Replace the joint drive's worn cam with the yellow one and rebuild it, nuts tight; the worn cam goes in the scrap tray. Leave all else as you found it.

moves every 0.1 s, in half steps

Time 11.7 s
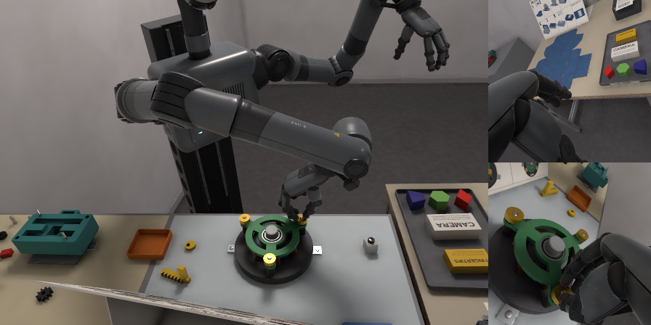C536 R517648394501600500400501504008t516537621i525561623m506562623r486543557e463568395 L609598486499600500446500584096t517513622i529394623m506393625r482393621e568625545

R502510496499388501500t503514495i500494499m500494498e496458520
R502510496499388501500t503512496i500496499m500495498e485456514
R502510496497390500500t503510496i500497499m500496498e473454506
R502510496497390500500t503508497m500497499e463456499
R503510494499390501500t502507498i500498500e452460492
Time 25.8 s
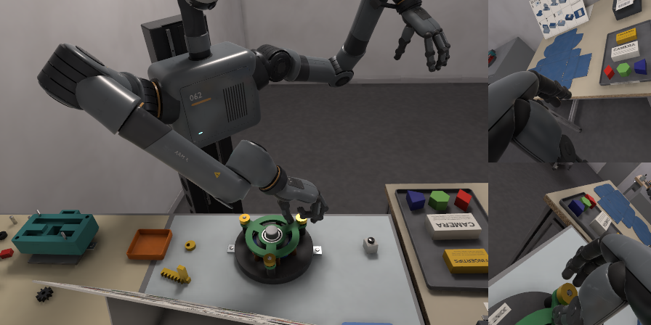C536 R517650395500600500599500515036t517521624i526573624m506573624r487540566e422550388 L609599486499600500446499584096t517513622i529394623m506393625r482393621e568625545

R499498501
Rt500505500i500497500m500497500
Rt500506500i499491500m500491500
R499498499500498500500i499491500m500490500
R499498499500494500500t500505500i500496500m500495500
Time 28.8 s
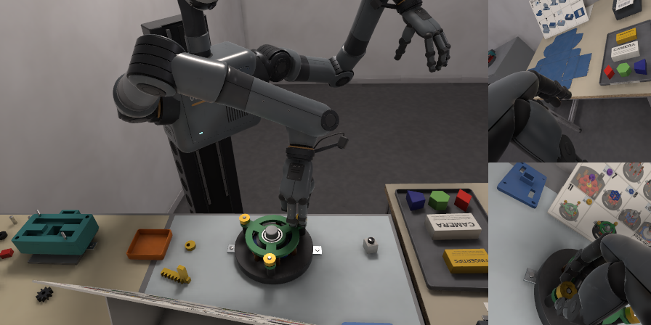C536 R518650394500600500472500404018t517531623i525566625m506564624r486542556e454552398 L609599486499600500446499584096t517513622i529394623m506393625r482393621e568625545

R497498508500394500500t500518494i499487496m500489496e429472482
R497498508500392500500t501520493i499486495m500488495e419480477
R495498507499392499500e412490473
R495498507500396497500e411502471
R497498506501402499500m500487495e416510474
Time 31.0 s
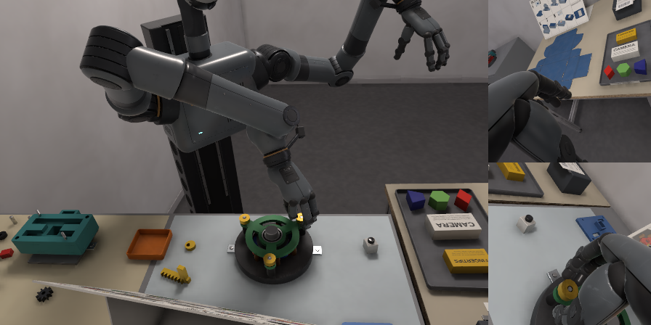C536 R517649395500600500536500407035t516522623i526573625m506574625r487540564e439546394 L609598486499600500446499584096t517513622i529394623m506393625r482393621e568625545

R503500500500606500500t501499501m500499500r500500504e584512529
R500502500501606501500
R499502501501606501500
R500502500503606500500
R500500500501606499500e549538509
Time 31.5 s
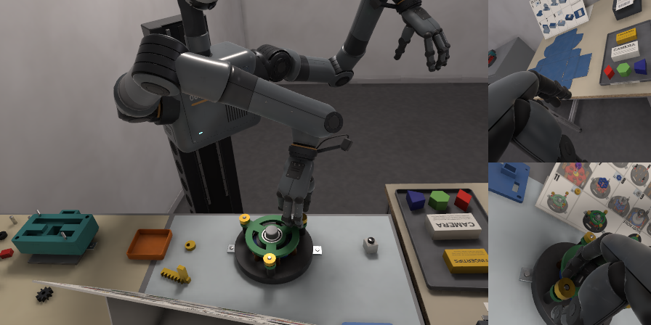C536 R517649395501600500442501419036t517521624i526573625m506573624r487540567e458553399 L609599486499600500446499584096t517513622i529394623m506393625r482393621e568625545

R500500500500606500500
R500500500501604501500
R499502499503604500500
R500502497501604499500
R500502497501606499500
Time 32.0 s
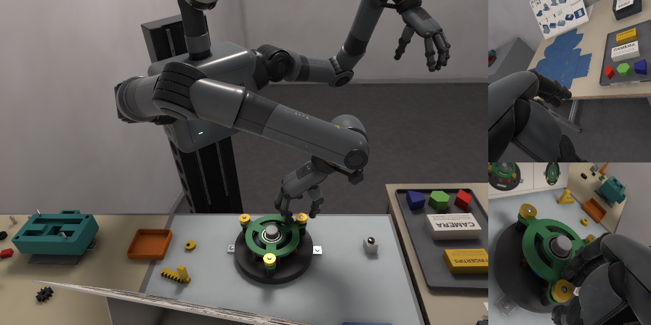C536 R517649395500600500400500504036t517521624i526573625m506573624r487540567e465566397 L609599486499600500446499584096t517513622i529394623m506393625r482393621e568625545

R499500499501604499500e483530472
R497500497501604499500
R499500499501604499500
R499500499503606497500
R499500499503604497500e433496463
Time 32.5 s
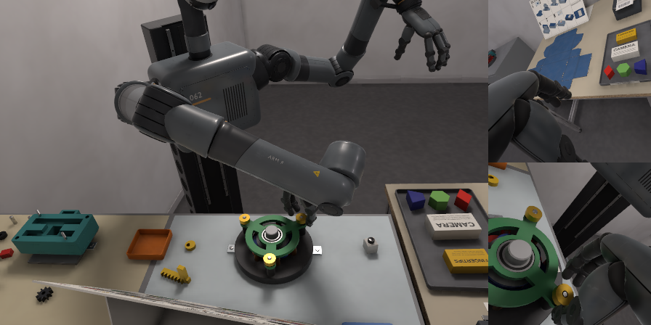C536 R517650395500600500448500585036t517521624i526573625m506573624r487540567e456572388 L609599486499600500446499584096t517513622i529394623m506393625r482393621e568625545

R497500497501606499500
R499498499500606497500
R499500499500606497500e409474478
R499500499502604496500
R499498499502604496500
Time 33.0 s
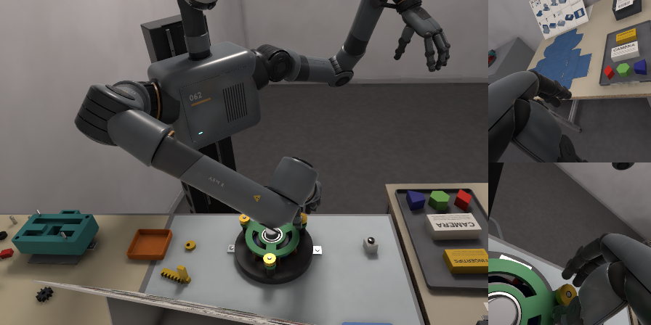C536 R517650395499600500542500591036t517521624i526573625m506573624r487540567e434566381 L609598486499600500446499584096t517513622i529394623m506393625r482393621e568625545

R499498499502606496500
R497496500500606497500e438448519
R499498501500604497500
R500496503499598496500
R500496503497564497500
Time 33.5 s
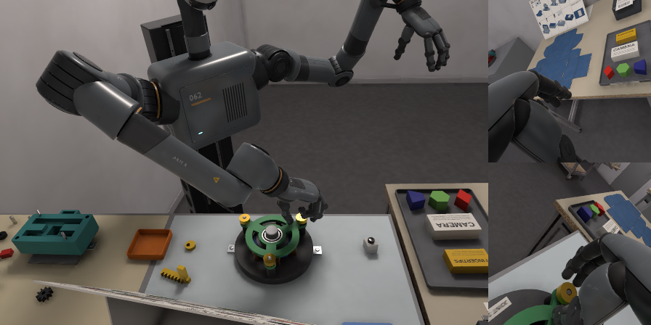C536 R517649395500600501598500520036t517521624i526573625m506573624r487540567e422552387 L609598486499600500446499584096t517513622i529394623m506393625r482393621e568625545

R499498501497524497500
hold
hold
hold
hold
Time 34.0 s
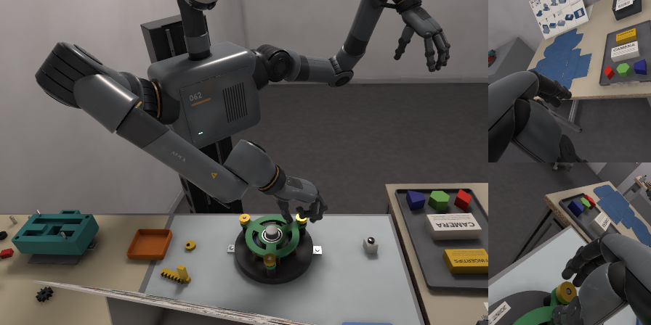C536 R517650395500600500599500515036t517521624i526573625m506573624r487540567e422549389 L609598486499600500446499584096t517513622i529394623m506393625r482393621e568625545

R501498504t500506500i500495500m500495500
R501500501500498500500m500490500
R500500500500494500500t500506500i500495500m500495500
R500500500500490500500t500505500i500495500m500495500
R499500501500478500500t500502500i500497500m500499500
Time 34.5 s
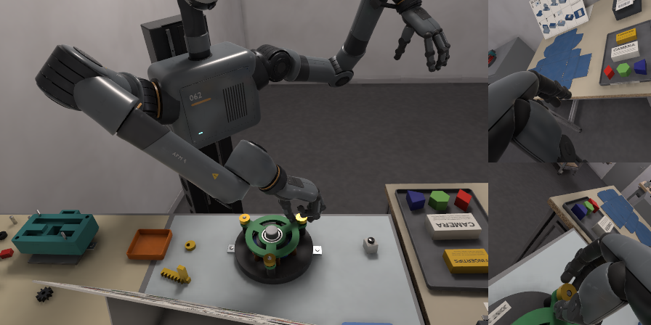C536 R517649396500600500598500521022t517527624i525566625m506566625r487540567e422550388 L609598486499600500446499584096t517513622i529394623m506393625r482393621e568625545

R500500500499464501500t501515495i499493498m500492497r500500499
R500502500500436503500t503530488i499487495m500486493r500500497
R501502501500410503500t503532486i499486495m500484493
R503500500500398500500t502528488i499489496m500486494r500500497
R504500502500394500500t502528488m500485494r500500497
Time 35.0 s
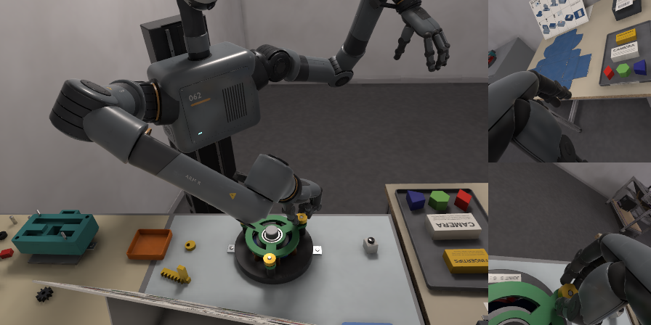C536 R516650395500600500559500581017t518530623i525562623m506565624r487540563e425563382 L608598486499600500446499584096t517513622i529394623m506393625r482393621e568625545

R504500504499394501500t502527489i499490497m500486494r500500497e582536498
R505500506499394501500t502526490i499491497r500500497
R507500507499394501500t501524491i499492498m500488495r500500497
R505500509499392501500t500523492i500494498m500490496
R505500512497392503500t499521493m500491497r500501498e592512535 L501500504
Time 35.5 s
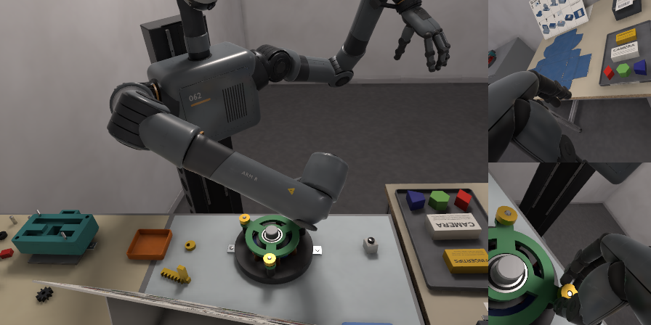C536 R517649394501600500465500594017t519529623i525562623m506563623r487540559e447571384 L609598485500600501446499584096t517513622i529394623m506393625r482393621e568625545

R505500512497394503500t499520493i500495498m500492497e582500541
R505500514497394503500t498519494i500496499r500501499
R505500514499392501500m500493498r500501499
R502500514499392501500t498522493i500495499m500492497r500501499 L500500503
R502500514499394501500t500523492i499493498m500491497r500501499 L500500503
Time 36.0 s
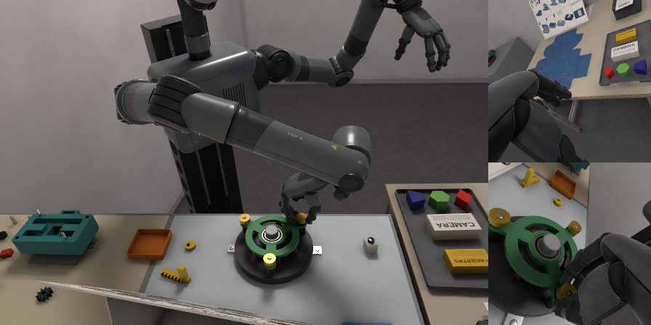C536 R517649393501600500403501523018t519529623i525563624m506563624r487542557e462570393 L609599485499600501446499584096t517513622i529394623m506393625r482393621e568625545

R502500517497392503500m500491496r500501499
R499500517497392503500i499492497e509454530
R499500517499392501500e495448524
R498500515499392501500i499490497m500490496e482450516
R497500514499392501500t497522491i499488496m500488495e470452509
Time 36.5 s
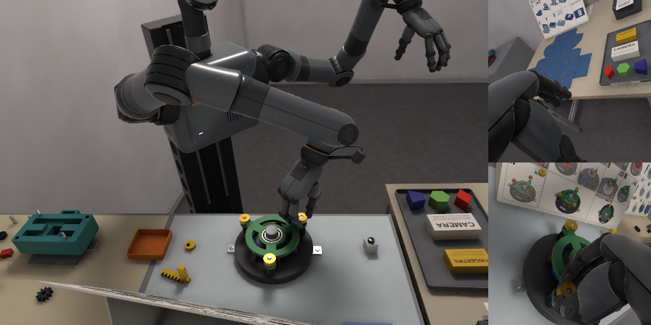C536 R518649394501600499427500431017t522531623i525565624m506564624r486543556e462558399 L609599486499600501446499584096t517513622i529394623m506393625r482393621e568625545

R497498514499394501500t497524491i499486496m500486495e460454501
R495498513499394501500i499486495m500486494e451458494
R497498511500392500500i499485495e440462488
R495500510500394500500t498522491i499486495e430470483
R495498510500394500500t498520492i499487496e422480477
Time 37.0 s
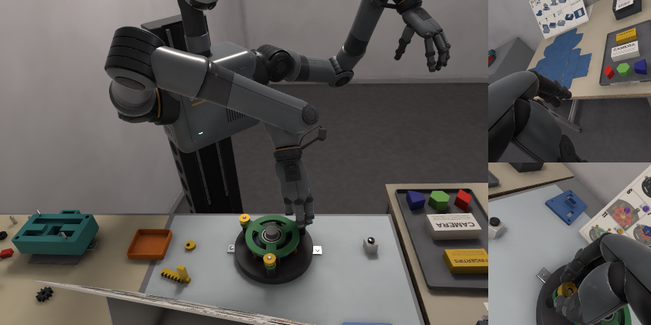C536 R518649394500600500516499401017t519532622i525565624m506566624r486543556e448548397 L609599486499600500446499584096t517513622i529394623m506393625r482393621e568625545

R494498508499394501500e415490473
R495498507500394500500t499519493i499488496e411500471
R495498507500398500500e415510473
R494498505500406500500e427512477
R497498506499434499500e455506490
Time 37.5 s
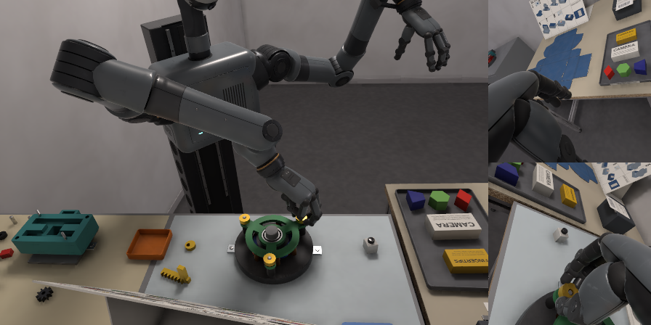C536 R517649395499600499588500452017t517531623i525564624m506566624r486543556e427549390 L609598486499600500446499584096t517513622i529394623m506393625r482393621e568625545

R498498504500470497500
Rt502519493i499490497
hold
Rt502517494i499492497m500486494
Rt501508498i500496499m500494498
R498498504501502499500t499500500i500501500m500501500
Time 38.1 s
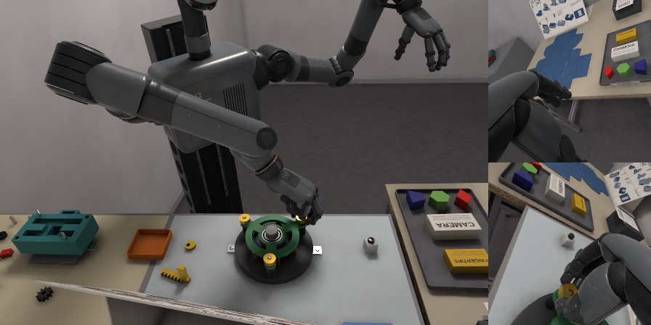C536 R517649395500600499591500458018t518530623i525564624m506566624r486543556e425549389 L609599486499600500446499584096t517513622i529394623m506393625r482393621e568625545

R498498504501504499500t500499500i500501500m500501500
R498498504501508501500t500499500i500501500m500502500
R500498503501518501500t500498500i500502500m500501500
R500500503500530500500t500496500i500503500m500503500
R500500503500556500500t500492500i501508500m500505499r500498504e545482519
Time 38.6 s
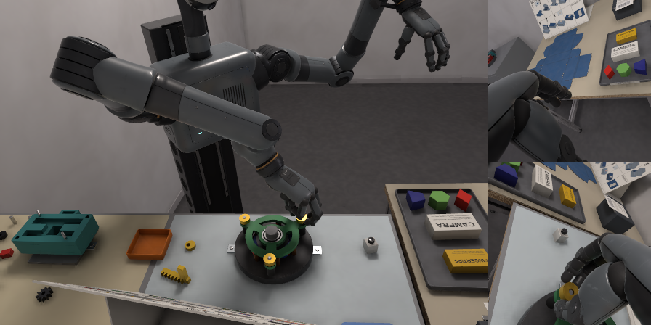C536 R517649395500600500581500441026t517527623i525568624m506571625r486543556e427548390 L609598486499600500446499584096t517513622i529394623m506393625r482393621e568625545

R500500503503586500500m500505499r500499505
R501500501501604499500i500505501r500500507e587490532
R501502501500610500500t500498501i500500501m500500501r500499506
R503500500501610501500m500498501r500499505
R500500500501610501500i500499500m500498500e581522526
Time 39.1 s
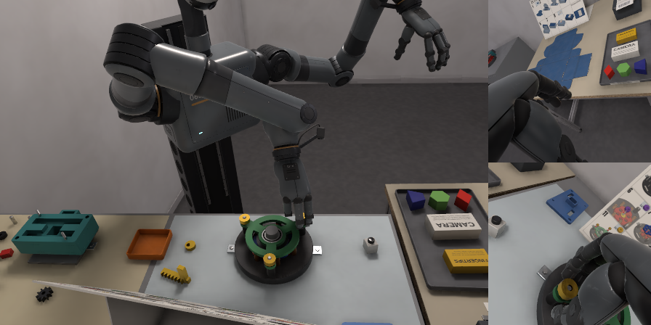C536 R517649395501600500497501400036t517521624i526573625m506574625r487540565e448547398 L609599486499600500446499584096t517513622i529394623m506393625r482393621e568625545

R500500500501608501500
R500502500501608501500r500500501
R500502500501608501500
R500502500503608500500e540546502
R500502500501610499500
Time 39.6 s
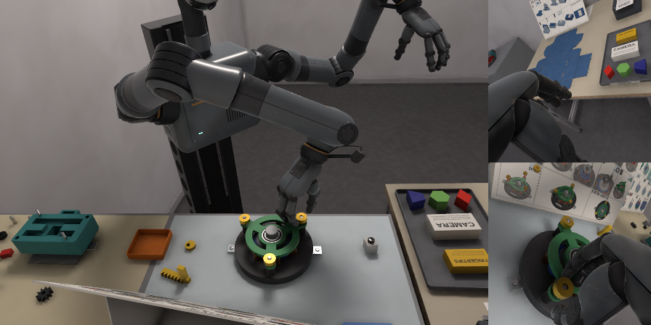C536 R517649396500600500413500450036t517521624i526573625m506573624r487540567e463557400 L609599486499600500446499584096t517513622i529394623m506393625r482393621e568625545

R499500499501610499500
R497500497503608500500
R499502496501608499500
R500502497501606499500e480530470
R499500499501608499500
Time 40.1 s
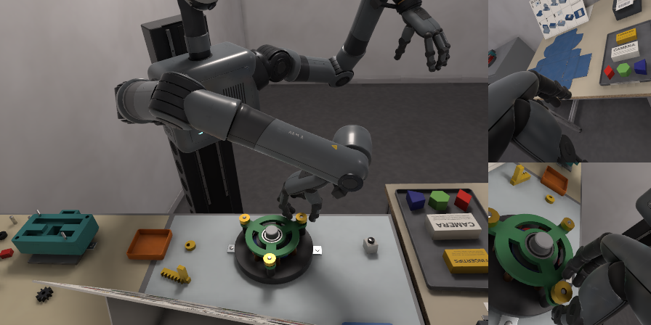C536 R517649396500600500412500548036t517521624i526573625m506573624r487540567e463569394 L609598486499600500446499584096t517513622i529394623m506393625r482393621e568625545

R499500499501608499500
R497500497503608497500e439502461
R497500497503610497500
R497500497501610499500
R499500499500608497500
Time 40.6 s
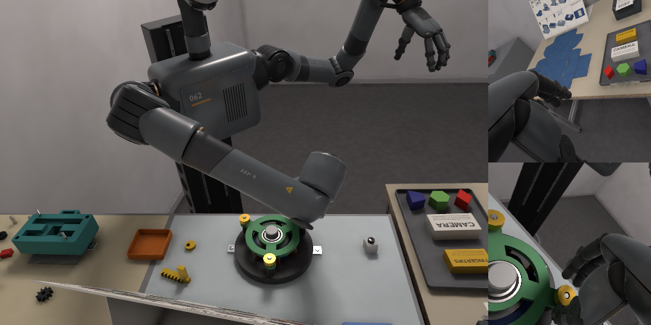C536 R517649395499600500494500600036t517521624i526573625m506573624r487540567e446569384 L609599486499600500446499584096t517513622i529394623m506393625r482393621e568625545

R499500499502610496500e407470482
R499498499502608496500
R499498499500608497500
R497498500500576497500
R499498501500532497500
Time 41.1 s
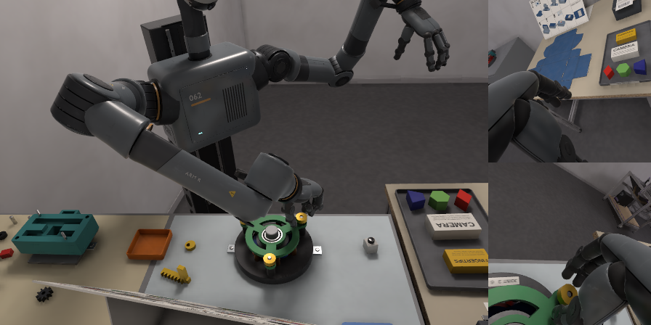C536 R517649395499600500571500570036t517521624i526573625m506573624r487540567e426561383 L609598486499600500446499584096t517513622i529394623m506393625r482393621e568625545

hold
R500500500499500499500
R500500500
Rt500502500i500498500m500499500
Rt500506500i499495500m500494500
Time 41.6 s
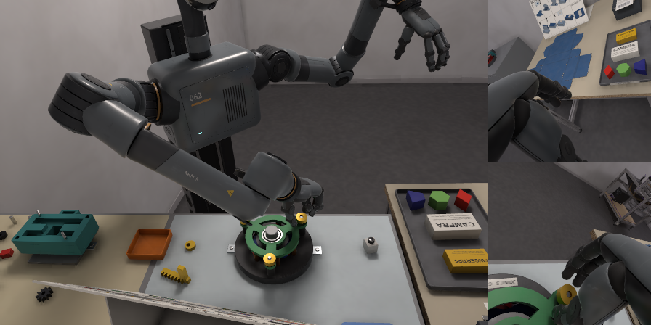C536 R517649395500600500572500570034t517522624i526572625m506572624r487540567e425561383 L609598486499600500446499584096t517513622i529394623m506393625r482393621e568625545

R500500500500498500500i499495500m500490500
R500502497500496500500t500505500i499494500m500495500
R500502497500492500500t500500499i499494500m500495500
R500500500500482500500t500507498i500497499m500498499
R501500501500470500500t502523493i499491497m500491496r500500498
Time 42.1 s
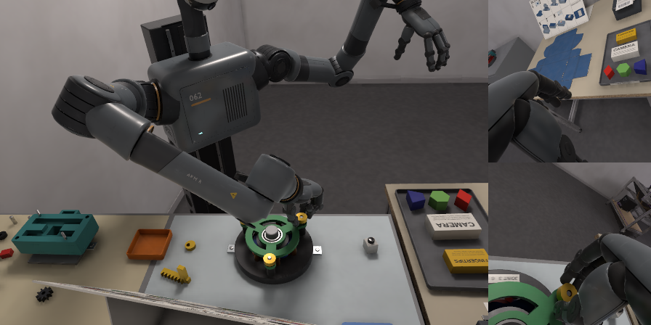C536 R517649395500600500564500577020t517527623i525564624m506564624r487540567e426562382 L609598486499600500446499584096t517513622i529394623m506393625r482393621e568625545

R501500501500444500500t504536485i499485494m500485492r500500497
R501500501499416501500t504537483i499484493m500484492
R501500504499400501500t504535484i499483494m500483493r500500497e583526507
R503498506499394501500t503533485i499484494m500484493r500500497
R502498509499392501500t503531487i499485495m500485494
